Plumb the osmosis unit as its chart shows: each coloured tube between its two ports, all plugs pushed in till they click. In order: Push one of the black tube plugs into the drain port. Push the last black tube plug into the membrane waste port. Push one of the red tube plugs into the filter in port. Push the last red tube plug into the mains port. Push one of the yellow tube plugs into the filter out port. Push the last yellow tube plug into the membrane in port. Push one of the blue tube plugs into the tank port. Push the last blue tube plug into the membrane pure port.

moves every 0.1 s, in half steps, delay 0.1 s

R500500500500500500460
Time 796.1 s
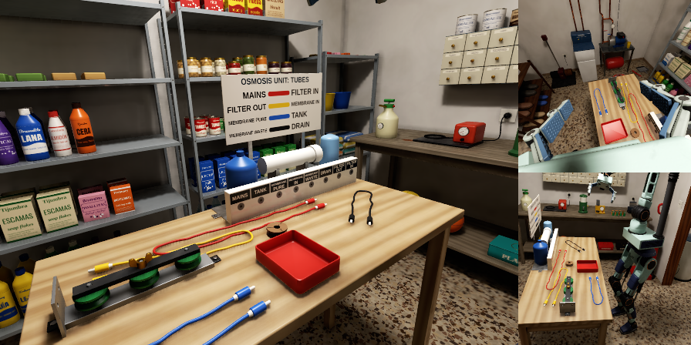C518 R532466363420553471454478586138e632412311

R501512508502498494460
R507532521507496486460e486496521
R511560537514492477460e477494540
R518582551516486467460e452492553
R522596562515482461460
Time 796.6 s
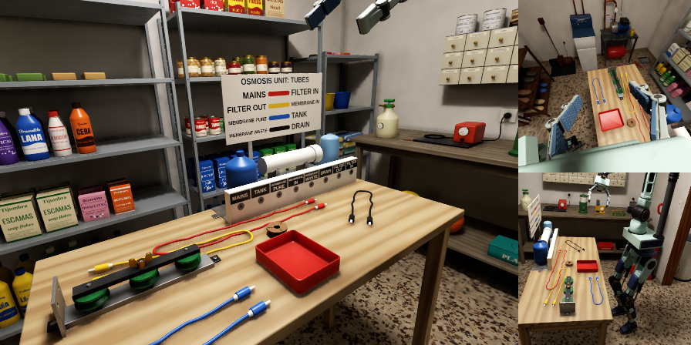C518 R535478371432567471445480581089e626410319

R523602566513480461460
R529606568511478463460
R533604569506478468472
R533602569500476472500
R533602567498476476500
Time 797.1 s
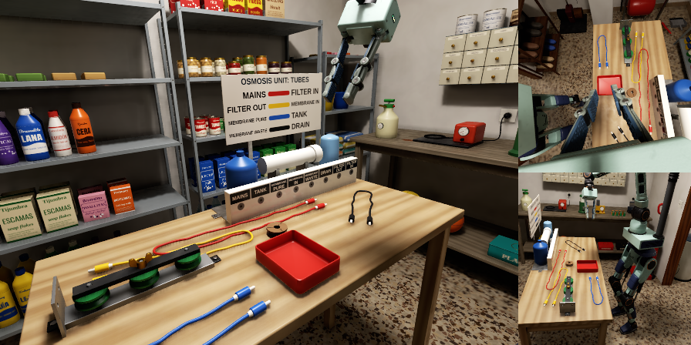C518 R543506389464586465425496566032e593414337

R535604567495476480500
R536600565493478485505
R537602567493478491500
R536600565492480495500
R536600561492484499500
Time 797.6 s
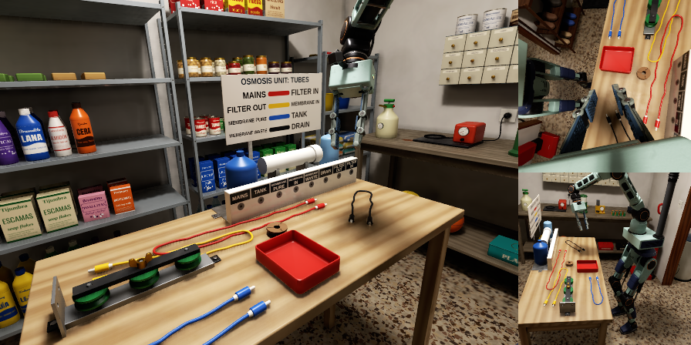C518 R553536409485586452412511546037e573434364

R536602563492486503500
R536604561491490509500
R536604559493492512500
R534600555495496514500e520596580
R531596550495500514500
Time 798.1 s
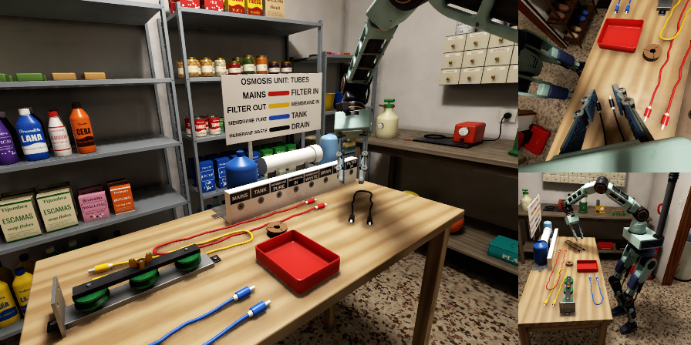C518 R562562424483581443408507537037e574460389

R523578540497502512500
R518556529501502510500
R511538521502502506500
R507526513502502504500
R504516506
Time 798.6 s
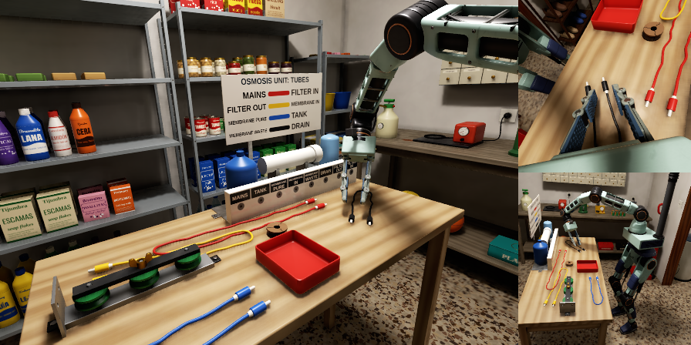C518 R567577432476578442408500538037e581475399

hold
R500500500
R500500500
R500500500500500500493
R495506490
R488514473500498500500
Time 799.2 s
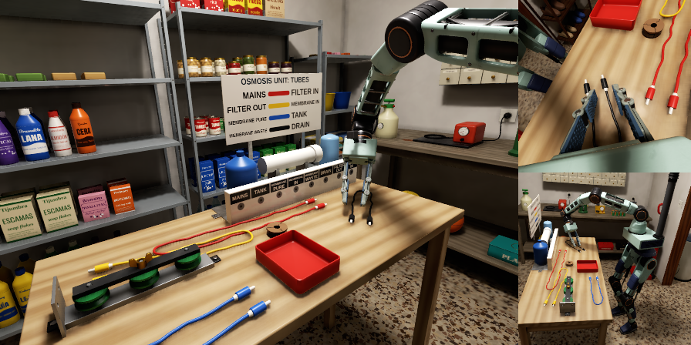C518 R567577432476578442408500538035e581475399

R484522467500496500500
R490524475500496500500
R495522486
R497518492500498500500
R498510496
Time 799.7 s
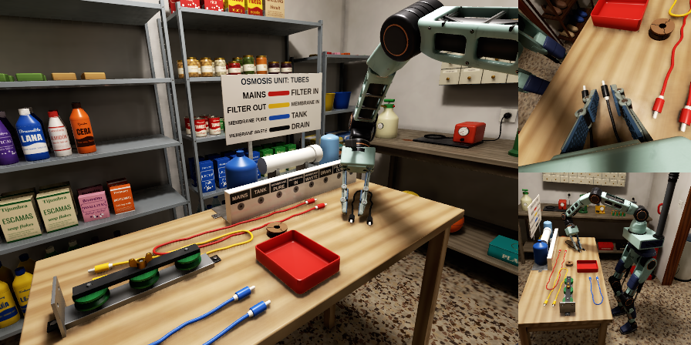C518 R564583425477578442407500536030e578476398

R500504498
hold
hold
hold
R498502500
R498506498
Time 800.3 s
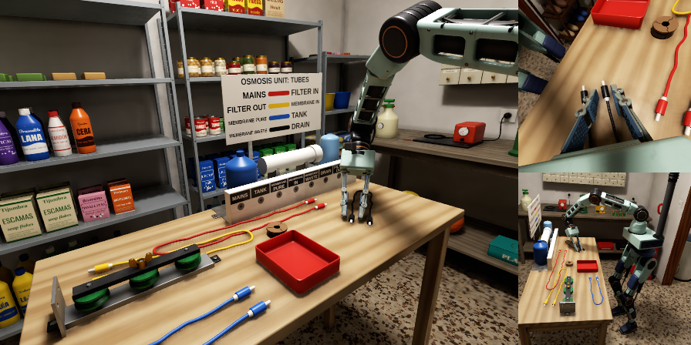C518 R564584425478578441407500535030e578476398

R498510496
R498512496
R498500498
hold
hold
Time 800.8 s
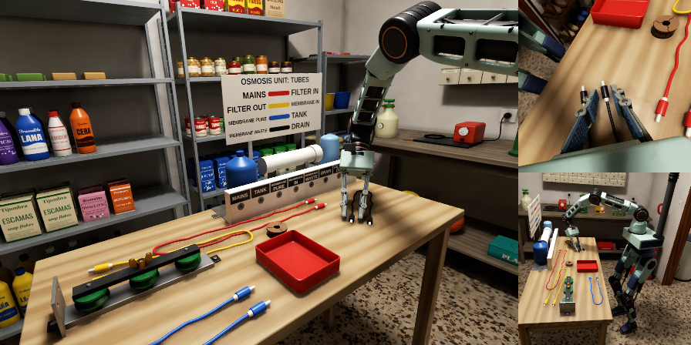C518 R563585424478578441406500535030e577476398

hold
hold
hold
R500500500500500500470
hold
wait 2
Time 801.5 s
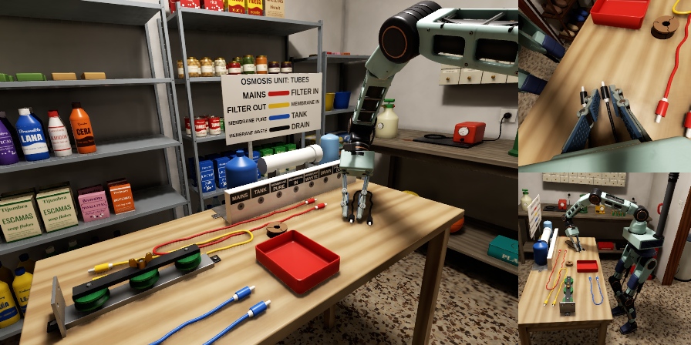C518 R563585424478578441406500535015e577476398

hold
hold
hold
hold
R502476506500504500500
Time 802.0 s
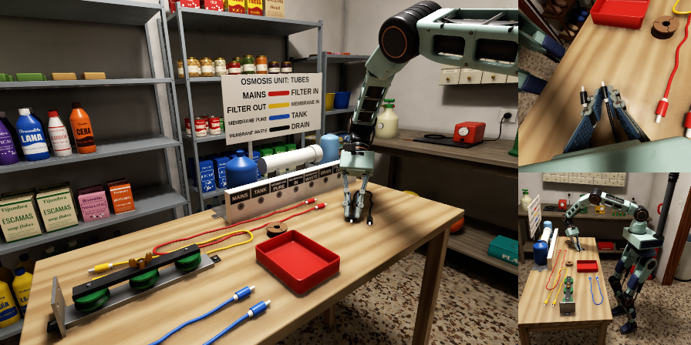C518 R563585424478578441406500535014e577476398

R501454512500510500500
R503450520500524500500
R502464526498540500500
R504476532498548500500
R504482532500550500500
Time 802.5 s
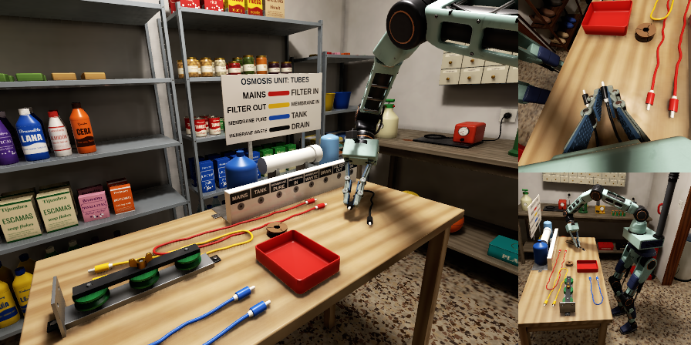C518 R564575430463578449420500559014e583468397

R504486532500552500500
R506488534500552500500
R505492536500550500500e513476493
R505492538500550500500
R505496536500550498500
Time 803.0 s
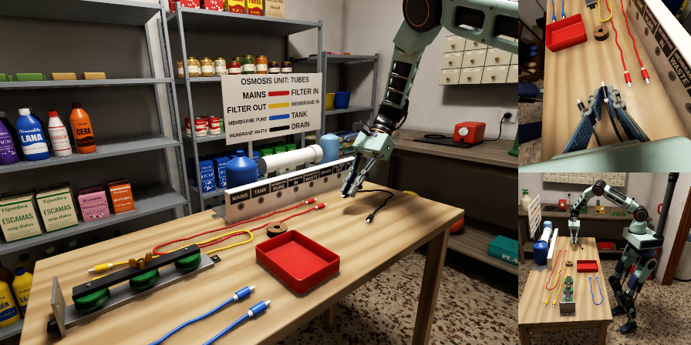C518 R565572440443577473457500590014e588461396

R507496539500550498500
R505498536500550500500
R505498536500552500500
R504500532500550500500
R504500530500548498500
